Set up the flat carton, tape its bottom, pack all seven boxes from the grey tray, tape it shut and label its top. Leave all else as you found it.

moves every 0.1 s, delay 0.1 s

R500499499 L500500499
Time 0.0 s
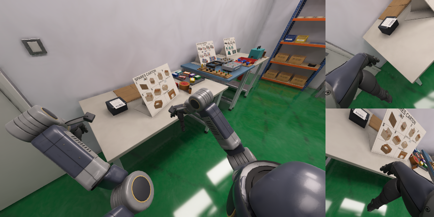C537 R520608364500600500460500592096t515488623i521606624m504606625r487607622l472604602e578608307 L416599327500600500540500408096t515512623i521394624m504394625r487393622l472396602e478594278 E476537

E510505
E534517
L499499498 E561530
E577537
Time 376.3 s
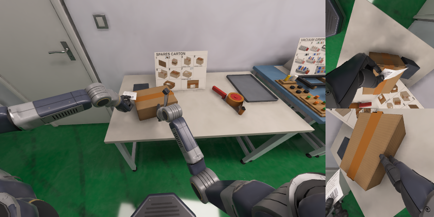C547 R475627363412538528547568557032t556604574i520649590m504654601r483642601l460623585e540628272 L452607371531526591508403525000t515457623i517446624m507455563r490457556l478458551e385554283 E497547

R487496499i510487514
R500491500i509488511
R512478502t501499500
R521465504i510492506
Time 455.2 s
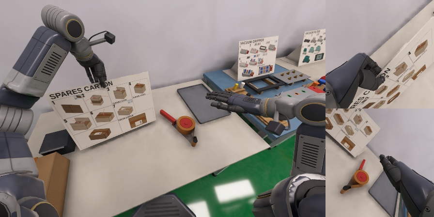C547 R562590325484597520441474576030t555604574i527643597m505653602r483645598l460623585e605610256 L435574357507596474525473407000t516462623i519449625m504452625r489455621l473451609e395559295 E497547

L518497457500499500500e481481480
L521497448500498500500e481475477
L521498449499498499500e485472478
L518504457499497499500t502472487i500518491r499500500e489479482
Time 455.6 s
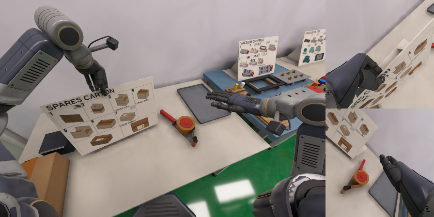C547 R562590325484597520441474576030t555604574i527643597m505653602r483645598l460623585e605610256 L442573340507596475526474407000t516462623i519449625m504452625r489455621l473451609e389552288 E497547

L515509464499496500500e493490489
L514511466499496500500e497498495
L513512468499496499500e498502497
L509513478e498504498
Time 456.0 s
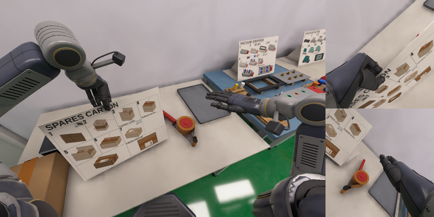C547 R562590325484597520441474576030t555604574i527643597m505653602r483645598l460623585e605610256 L449578324509596474531473409000t516462623i521449625m504452625r487454622l473451609e385547282 E497547

L504514490e498501497
L499515501499500500500e497500496
L494513507498500499500e498499495
L491510512497500499500e496501495
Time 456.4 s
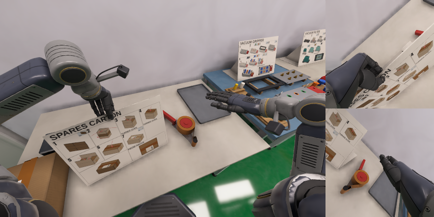C547 R562590325484597520441474576030t555604574i527643597m505653602r483645598l460623585e605610256 L450585322509596473532472410000t516463623i521450625m504452625r487454622l473451609e384548281 E497547

L489509514497500499500e498498496
L489509514496500499500e498501498
L490507514496500498500e500504501
L492506512497500498500e501504502
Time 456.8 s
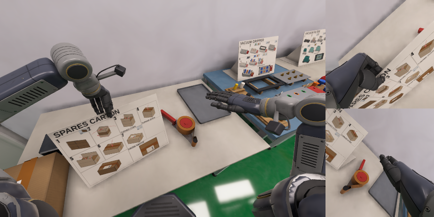C547 R562590325484597520441474576030t555604574i527643597m505653602r483645598l460623585e605610256 L445589328511594468532466412000t516462623i521450625m504452625r487453622l473451609e383548279 E497547

L493505509498500499500
L496503505499500500500
hold
hold
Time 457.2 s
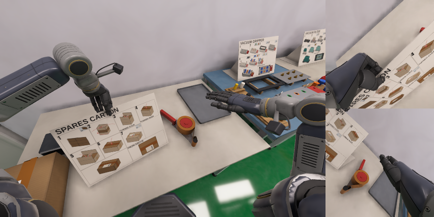C547 R562590325484597520441474576030t555604574i527643597m505653602r483645598l460623585e605610256 L443591331513593465531462413000t516462623i521450625m504452625r487453622l473451609e383549279 E497547

hold
Lt500479492i498513494m501507496
Lt500493498i499505498m500502499r500501500
Lt500501500i501499500m500499500r500499500l500499500
Lt501502500i503498500m500498500r500498500l500497500
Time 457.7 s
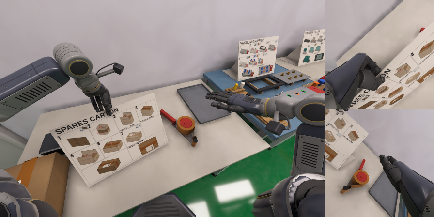C547 R562590325484597520441474576030t555604574i527643597m505653602r483645598l460623585e605610256 L443591332513593465531463413000t515463624i519449625m504451625r487453622l473451609e383549279 E497547

Lt500503500i501497500m500497500r500496500l500496500
Lt500503500i501496500m500496500r500495500l500495500
Lt500512500i500486500m500487500r499479502l499486500
Lt500518500i500483500m500477501r500479500l499481501
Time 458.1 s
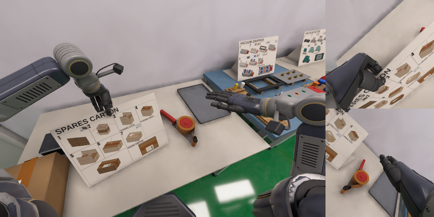C547 R562590325484597520441474576030t555604574i527643597m505653602r483645598l460623585e605610256 L443591332513593465531463413006t515467624i521445625m504447625r487448622l473446609e383549279 E497547

Lt500524501i500480501m500477501r500471499l499477501
Lt499516501i500480501m500479500r501481498l500483500
Lt500508500i500486500r501489499l501488499
Lr501496500l501492499
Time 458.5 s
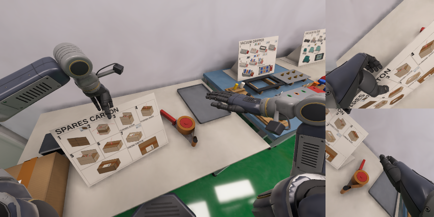C547 R562590325484597520441474576030t555604574i527643597m505653602r483645598l460623585e605610256 L443591331513593465531463413056t515491625i521420626m504420626r487417622l472420610e383549279 E497547

hold
Lr500499500l500497500
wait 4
L500498499501500500500
L502488503506500502500
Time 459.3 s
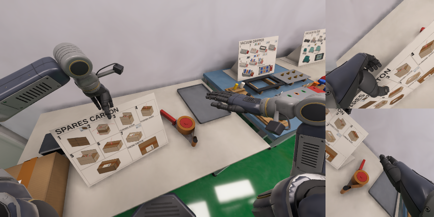C547 R562590325484597520441474576030t555604574i527643597m505653602r483645598l460623585e605610256 L443591331513593465531463413061t515491624i521416625m504416625r488415622l473413609e383549279 E497547

L505476506511500504500e504494505
L506470502515500505500e504500506
L504469496517500506500e501500502
L500471488516502506500e498500497
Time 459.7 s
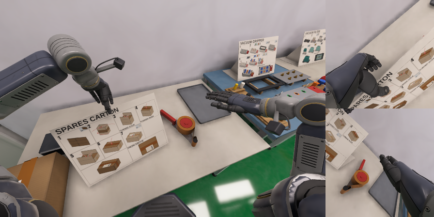C547 R562590325484597520441474576030t555604574i527643597m505653602r483645598l460623585e605610256 L445583334508597479533478408061t515491624i521416625m504416625r488415622l473413609e384548281 E497547

L495474481515505505500e493503489
L486481470512510503500e481506468
L478488460510514502500e472503440
L475493455508516501500e474511428
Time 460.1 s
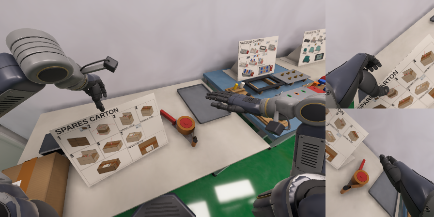C547 R562590325484597520441474576030t555604574i527643597m505653602r483645598l460623585e604610256 L442572327500600501526501403061t515491624i521416625m504416625r488415622l473413609e380549273 E497547

L475496453507516501500e481533431
L475501453505515500500e490552435
L474506453504515500500
R500500500 L474507453503515500500
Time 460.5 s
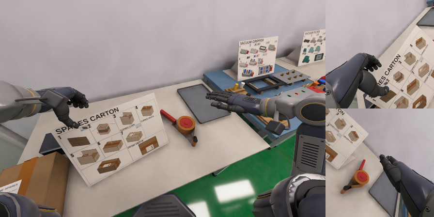C547 R562590325484597520441474576030t555604574i527643597m505653602r483645598l460623585e605610256 L431570308500599513503513401061t515491624i521416625m504416625r488415622l473413609e371561244 E497547

L476507455503514500500e522567459
L485505471e517543481
L495502490500503499500e507514496
L500500499
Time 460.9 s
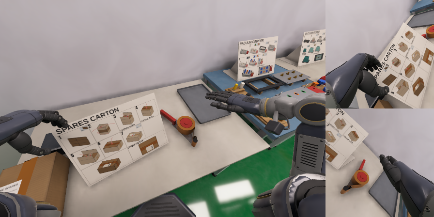C547 R562590326484597521441474576030t555604574i527643597m505653602r483645598l460623585e605610257 L422573291502598519486519403061t515491624i521416625m504416625r488415622l473413609e378587226 E497547

L501500500499501500500
hold
hold
hold
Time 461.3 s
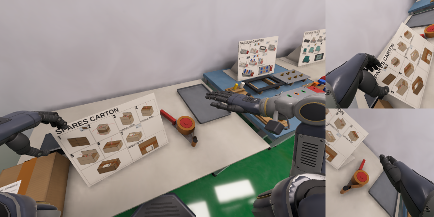C547 R562590326484597520441474576030t555604574i527643597m505653602r483645598l460623585e605610256 L422573291503598518485518403061t515491624i521416625m504416625r488415622l473413609e378587226 E497547

hold
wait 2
L500499498
hold
hold
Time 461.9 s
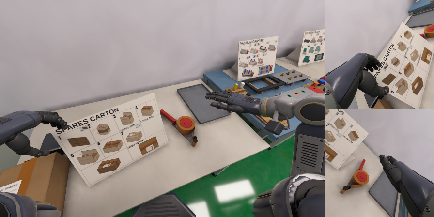C547 R562590326484597520441474576030t555604574i527643597m505653602r483645598l460623585e605610256 L422573291503598518485518403061t515491624i521416625m504416625r488415622l473413609e378587226 E497547

L500500499
hold
hold
hold
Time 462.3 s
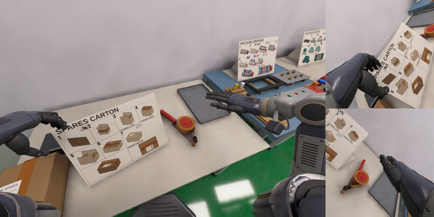C547 R562590326484597520441474576030t555604574i527643597m505653602r483645598l460623585e605610256 L422573291503598518485518403061t515491624i521416625m504416625r488415622l473413609e378587226 E497547

hold
hold
hold
hold
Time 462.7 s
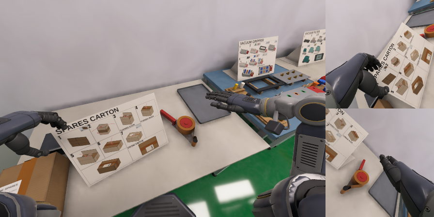C547 R562590326484597520441474576030t555604574i527643597m505653602r483645598l460623585e605610256 L422573291503598518485518403061t515491624i521416625m504416625r488415622l473413609e378587226 E497547

done
